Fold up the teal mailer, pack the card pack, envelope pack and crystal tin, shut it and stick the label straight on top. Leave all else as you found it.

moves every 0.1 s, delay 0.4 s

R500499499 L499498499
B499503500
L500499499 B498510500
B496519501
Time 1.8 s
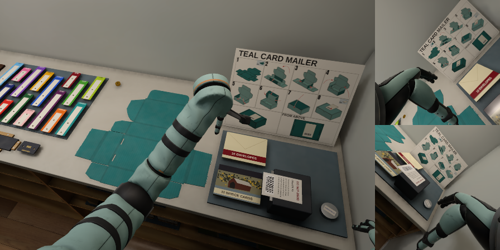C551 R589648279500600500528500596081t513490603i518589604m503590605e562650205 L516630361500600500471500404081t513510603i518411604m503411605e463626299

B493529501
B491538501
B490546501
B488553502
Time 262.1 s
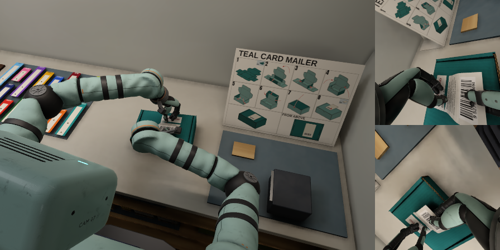C551 R474666377516533593493594468000t513533604i518541605m503542605e528647315 L475670394481597483426475438012t512474605i518450605m504449605e398610359

Rt500498500i500502501m500502500 Li501495501
Rt500498500m500502500
Rt500495500i500509501m500507500 Li501494501
Rt500494500i500512499m500508499
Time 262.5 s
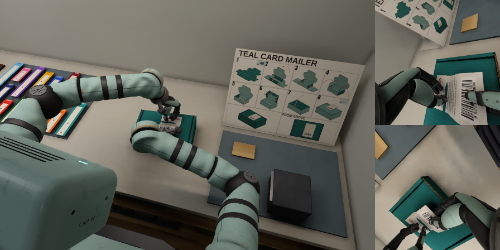C551 R474666376516533593493594468000t513532605i518542605m503544606e528647315 L475670394481597483425475438012t512474605i517450605m504449605e398610359

Rt500496500i500513498 Lm499498501
Ri499511498 Li500494502
Ri499503500 Lm499497501
Ri500497501m500504501
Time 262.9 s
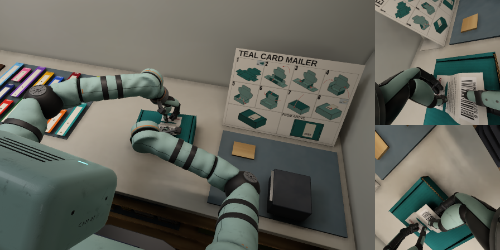C551 R474666376516533593493594468006t513529605i518547606m503548606e528647315 L475670394481597484425475438012t512474605i518449605m504448605e398610359

Ri500495501m501504501
Rm501505501 Li500494502
R500499498 Lm501498502
Rm500505501 Lm501498501
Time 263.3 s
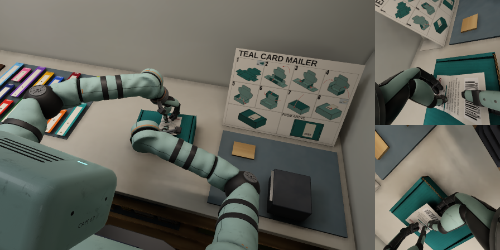C551 R474665376516533593493594467015t513526605i517557605m503550604e528647315 L475670394481597483425475438013t512474605i518449605m503448605e398610359

Li501493501
R500499498m500504501
Rm500504501
R500499498501500499500
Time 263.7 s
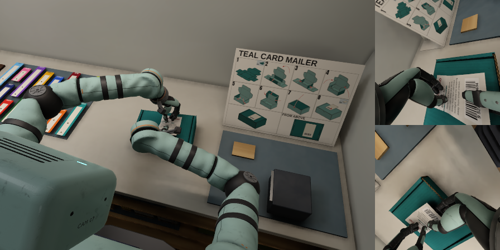C551 R473665376516533593493594467014t513526605i518553605m504552605e528647315 L475670394481597483425475438013t512474605i518449605m503448605e398610359

R500499497 Li500492502
R500499495i500499500
R500498492m500501500
R499498486i500498499
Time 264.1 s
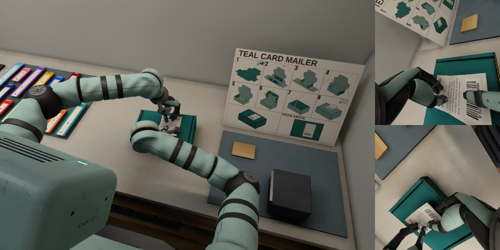C551 R473665376516533593493594467016t513526605i518553606m504554606e528647315 L475670394481597483425475438013t512474605i518449605m504448605e398610359

R497497481i500497499 Li500491502
R497497479i500497499m499499500 Lm499497502
R498497481i500496499m499498500
R498497487m500498499e499503498 Li501490502
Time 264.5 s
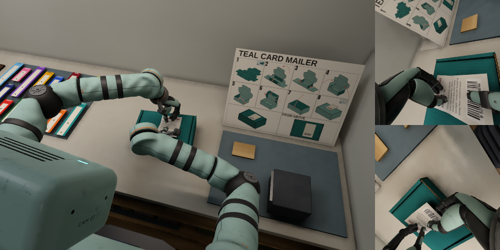C551 R473665373517533593493595468017t513526605i518554606m504555606e529647315 L475670394481597483425475439012t512474605i518449605m504448605e398610359

Rm500498499 Lm500498501
hold
hold
hold
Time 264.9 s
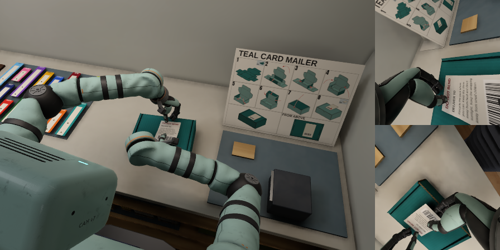C551 R472664366516532593494595468015t513526605i518552605m503554606e529648314 L475669394481597483425475438014t512474605i518447605m503448606e398610359

Ri501501500 L499503499
Rt500503500m500497500 L499502499i500492502
Rt500506500i500501500m500495500 L499499499m500498500
R500499500 L498493499
R501499501500500501500t500506500i499501500m500495500 L496486499m500500499
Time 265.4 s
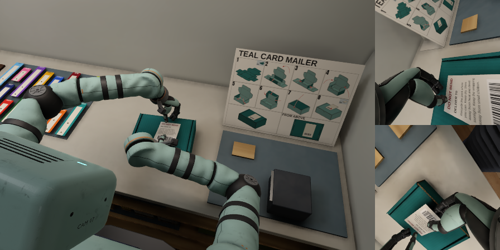C551 R472664366517533593493595468014t513526605i518551605m503553605e529649314 L475670394481597483425475438013t512474605i518447605m503448606e398610359

R500498500501500501500t500505500m500495500 L493480498i500502500m500501500
R500497499t500505500m500495500 L487479496i500506499e488485500
R500498499501500501500t500502499m501500500 L483482495i500507498m500501500
Rt500504498i500497499m501500499 L486487497
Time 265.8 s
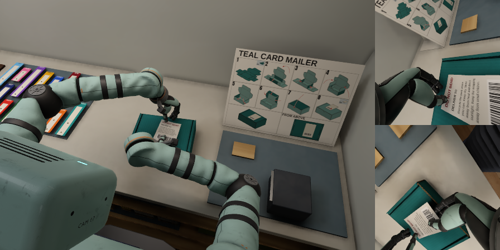C551 R472665366517533593493595468008t513530605i518552605m503549605e529649314 L475669394480597483425474439017t512474605i518442607m503446606e398609359

R500498500t501507496i500495498m500499498 L492493498
R501497501501500501500t500503498i500497499m500499499
R501494501502500501500t500501500i500499500 L500498499
R501491502504500500500t500502500
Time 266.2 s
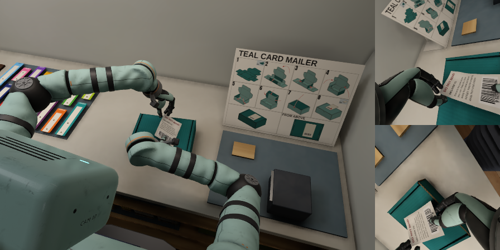C551 R472664367516532594492595469000t513535604i517552605m503545605e529649313 L469660393481597484425475438014t512474605i518447606m503447606e391602360

R501489503504500499500t500504499i500498500
R501491507503500499500
R501494509i500497499m500498499
R501497505
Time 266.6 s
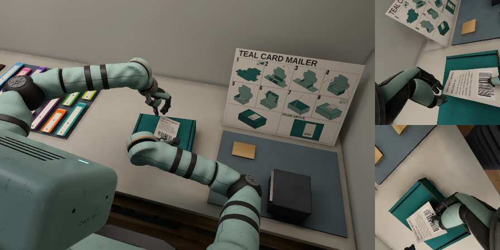C551 R472663368516530594491595471000t513537603i517550604m504545604e530649314 L468659393480597483425474439013t512474605i518448605m503447605e390602359

R501499501
hold
Ri500499500
hold
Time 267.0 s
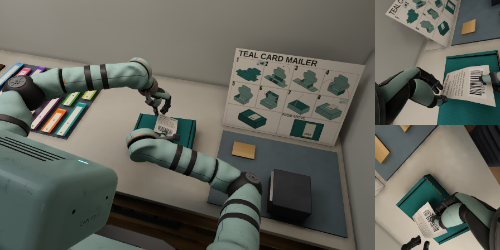C551 R473660371516526595492596475000t513538603i518550604m504545605e529647315 L467659393480597483426474439013t512474605i518448605m503447605e390602359

R499498499500500497500
R499498499499500493500i500498499
R499498498498500488500
R499497498498500484500
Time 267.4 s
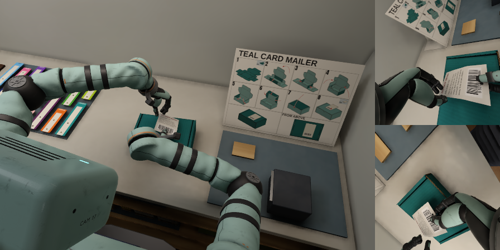C551 R473660372516526595492596475000t513538603i518550605m503545604e530647315 L467659393480597483426474439013t512474605i518448605m503447605e390602359

R498497499498500482500e488478514
R499497499498500483500e490468516
R500497499498500490500i500498500
Rt500505498i500497499m500497499
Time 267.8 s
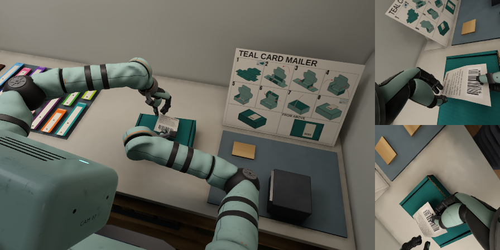C551 R473660371519526595506596472000t513538603i518550604m503545604e526643318 L468659393480597483426474439013t512474605i518448605m503447605e390602359

Rt500504498m500498499
Rt500503499i500498500
hold
R500500498e502497501 L504501496
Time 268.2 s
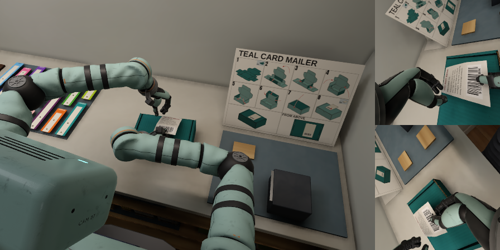C551 R473659372524525594524592470000t513538603i518550605m503545604e523634323 L467659393480597483426474439013t512474605i518448605m503447605e390602359

R500503497500499500500i500498499e503495501 L509503494
R501505496t500504499e503498500 L514507492
R501506496499499500500e503500499 L516510490
R501505497497499501500e502501499 L511513492
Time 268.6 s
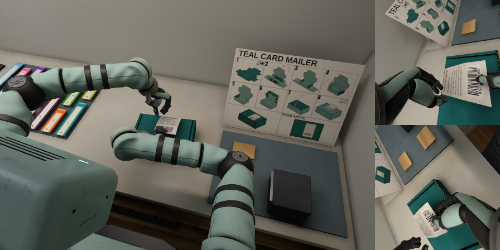C551 R473660372524525594524592469000t513537603i518549605m503545604e523634323 L468659393480597483426474438013t512474605i518448605m503447605e391602359

R500503497496499501500 L505514495
R499504497496500501500 L502514496
R499503497497500500500 L501513497
R500501497498500500500 L500507497
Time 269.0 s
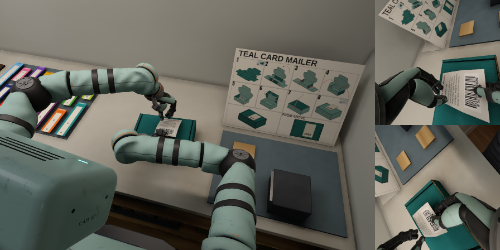C551 R473663371523526594525592469000t513537604i518549604m503545604e524633323 L473664390480597483426474439013t512474605i518448605m503447605e395604360

hold
L500501498
L500501499
Rt500503499m500498500 Li500498501
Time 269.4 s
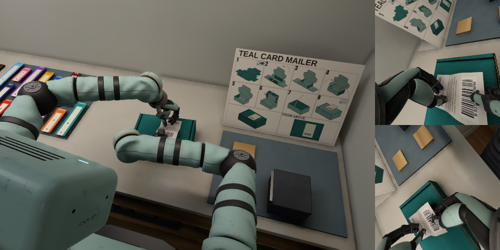C551 R473665370522531592524590464000t513538604i518550605m503545604e524633323 L474670389480597483426474438013t512474605i518449605m503448605e396607360

Rt500501500i500499500m500499500
Rt500499500i500501500m500501500 Lm500498501
Rt500499500i500502500 Li500496501
Rt500498500i500502500m500503500
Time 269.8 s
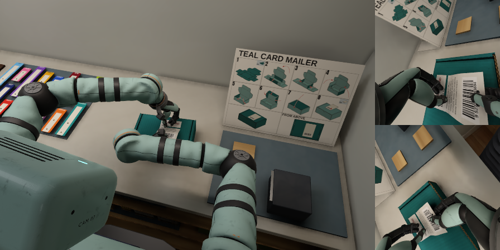C551 R473665370522532592523590463000t513538604i518549604m503545604e524633323 L475670388481597483426474438012t512474605i518450605m503449605e396608360

Rt500497500i500503500m500503500 Lm500498501
Rt500492500i500505500m500507500 Li500495502
Rt500491500i500506500m500508500 Lm500497501
Ri500504501m500508501
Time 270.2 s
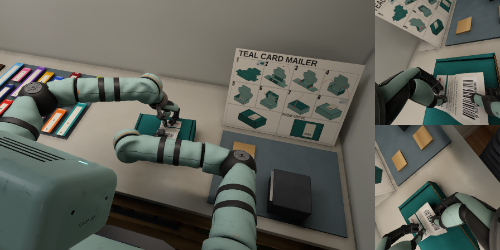C551 R473665370522532592523590463000t513536604i518551605m503546605e524633323 L475670388481597483425474438012t512473605i518450605m503449605e396608360

Rt500495501m500506501
Li500494501
Rm501503501
Ri500501500
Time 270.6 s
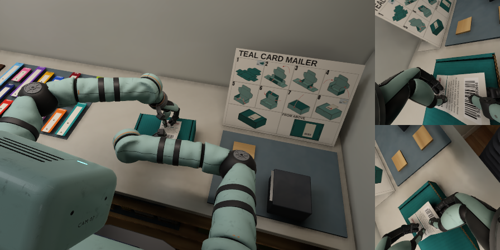C551 R472665370522532592523590463013t513529604i518557605m503552604e524633323 L475670388481597483425474438012t512473605i517449605m503448605e396607360

Li501494501
hold
Ri500501500m500501501 Li501493501
R500499497
